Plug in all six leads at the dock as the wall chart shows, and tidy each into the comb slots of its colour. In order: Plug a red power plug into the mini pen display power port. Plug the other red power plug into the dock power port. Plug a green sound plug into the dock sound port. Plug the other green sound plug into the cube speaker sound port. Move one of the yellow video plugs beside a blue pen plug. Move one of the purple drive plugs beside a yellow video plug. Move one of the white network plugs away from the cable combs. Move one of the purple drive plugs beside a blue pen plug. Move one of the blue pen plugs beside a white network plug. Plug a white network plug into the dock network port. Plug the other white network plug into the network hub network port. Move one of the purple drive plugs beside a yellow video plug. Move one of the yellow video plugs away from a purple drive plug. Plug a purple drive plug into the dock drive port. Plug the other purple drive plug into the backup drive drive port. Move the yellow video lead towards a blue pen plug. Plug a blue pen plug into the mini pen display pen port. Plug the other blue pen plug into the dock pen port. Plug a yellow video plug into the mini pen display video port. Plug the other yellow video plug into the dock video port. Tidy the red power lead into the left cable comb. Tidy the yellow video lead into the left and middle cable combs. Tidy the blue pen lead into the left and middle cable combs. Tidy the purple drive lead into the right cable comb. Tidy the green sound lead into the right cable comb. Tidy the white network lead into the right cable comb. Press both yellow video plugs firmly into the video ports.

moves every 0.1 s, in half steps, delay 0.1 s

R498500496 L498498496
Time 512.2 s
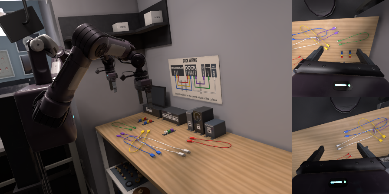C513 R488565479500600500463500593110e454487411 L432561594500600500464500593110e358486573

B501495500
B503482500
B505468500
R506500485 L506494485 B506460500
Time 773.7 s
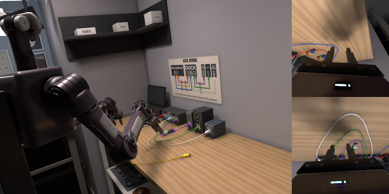C513 R502623525541587527445500583038e461591423 L430623588504587549400500508039e350588516

R534506439502516498500 L520506455498466500500
R534506439502516498500 L520506455498466500500
R534506439500516500500 L520504455498466498500
R534506439500516500500 L520504455498466498500
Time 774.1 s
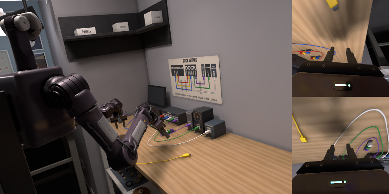C513 R510624512545587523456500590038e461593413 L435625578491587548402500481039e356584519

R533506439500516498500 L520506453498466500500
R533504441500516498500 L518504455498464500500
R535504441500516498500 L518504455498464498500
R533506439500516498500 L520506455500466498500
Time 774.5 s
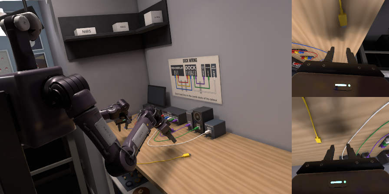C513 R518626499547586517467500594038e460593405 L440626568478588543411500455039e366581519

R533506439500516500500 L518506455500466500500
R531504444500516500500 L517506458498468500500
R526502450500514498500 L515504462498472498500
R519502461500510498500 L510502470500478498500
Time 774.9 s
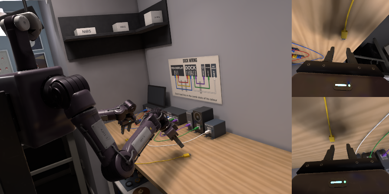C513 R526627486549586511479499598038e458593399 L444628559468588535425500434039e376577515

R511500474498506500500 L506502481500486498500
R505498489 L501500492
R500498498500502498500 L498498498500498500500
hold
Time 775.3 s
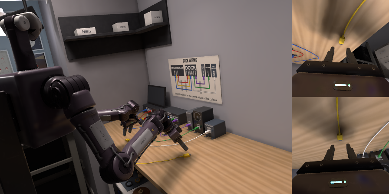C513 R529628480550586508484500599038e458593397 L447628554466589531434500425039e380576513

R496498499500500500500
L498498498
hold
hold
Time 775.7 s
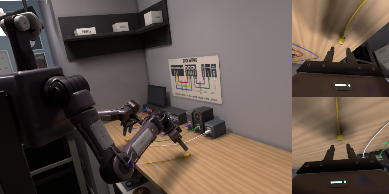C513 R529628480550586508484500599038e458593396 L447628554465588531434500425039e381576513

hold
L496498501
R496496501 L494498503
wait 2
R498498500
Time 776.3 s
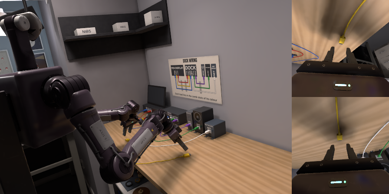C513 R529628480550586508484500599038e458593396 L447628554465588531434500425039e381576513

hold
R498504500 L498502498500502500500
R498516498 L496510497500508500500
R500530498 L495520495498512498500
R500540498 L495528495498516498500
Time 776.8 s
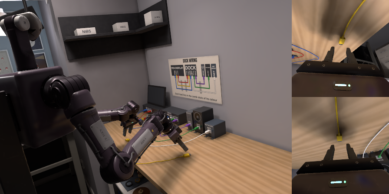C513 R529630480550586508484500599038e458593396 L447630554466588532432500427039e380576512

R498540498 L497532494500514500500
R496530499e510494497 L498532496500508500500
R498518498e510496499 L498526498
L496518499
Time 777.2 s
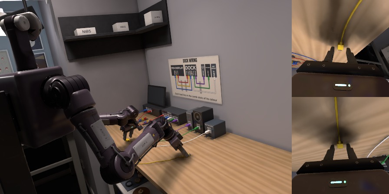C513 R529638480550586508484500599038e459592395 L446637553469589534425499433039e378579510

R496500501 L496510499
hold
hold
R498498500500500500461 L498498500502500500461
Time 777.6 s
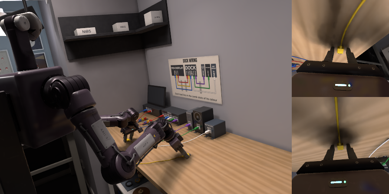C513 R529639480550586508484500599038e460592394 L446640553469589534425499434039e379580509

hold
hold
hold
hold
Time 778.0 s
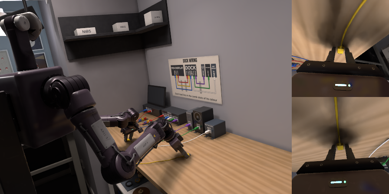C513 R529640480550586508484500599023e460592395 L446640553469589535425500434023e379579509

L496498499
R496496501 L496496499
R496488501 L496490501
R496480501 L494480501500502498500
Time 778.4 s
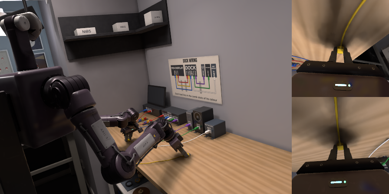C513 R529639480550586508484500599019e460592395 L446639553469589535425500434020e379579509

R487470510500496498500 L491470505500508500500
R477464523500492498500 L488466514500514500500
R465466539500490500500 L483468522500522500500
R454472550500486500500 L477472527498530500500
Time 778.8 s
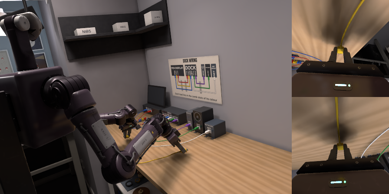C513 R526633483550586510480500598019e460592395 L445633555473589537420500440020e375580512

R449474555500484500500 L474474532500534500500
R449474555500484500500 L474476532500534500500
R449476555502484500500 L476478531500534500500
R449476555502482500500 L476476533500534500500
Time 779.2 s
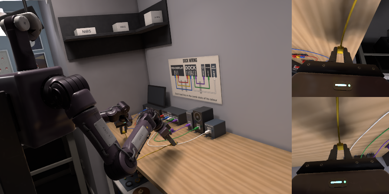C513 R515627496549586516469500595019e461592401 L440628562483589542407500463020e364583517

R449476555500482500500 L476476531500536500500
R449476555500484500500 L476478531500536500500
R447476557500484502500 L474478532500534500500
R449476557500482500500 L476476531500534500500
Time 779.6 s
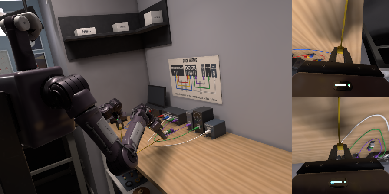C513 R504623508546586522457500590019e462593408 L435623570495589545401500490020e354586517

R449478555500482500500 L476476531502534500500
R449478555500484500500 L476476531502534500500
R449476555500484500500 L476476531500534500500
R451476555500484500500 L478476531500534500500
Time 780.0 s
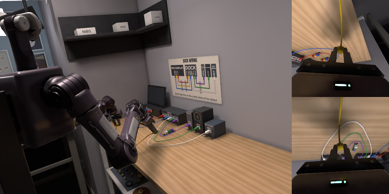C513 R493618521543586528445500584019e461592417 L430618577507589545401500517020e348590513

R449476555502484500500 L478476531500534500500
R449476555502482500500 L476476531500534500500
R449476555500482502500 L478474529502536500500
R450476553500484502500 L478476529502534500500
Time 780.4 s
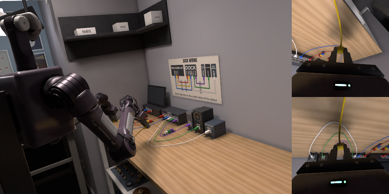C513 R482613534539586533435500576019e460591427 L425613585519589541409500542020e349593506

R452476551502484500500 L478478529500532500500
R456480548502486500500 L479480525500530500500
R468484534500490500500 L486484518500522500500
R480488519500492500500 L491488511500514500500
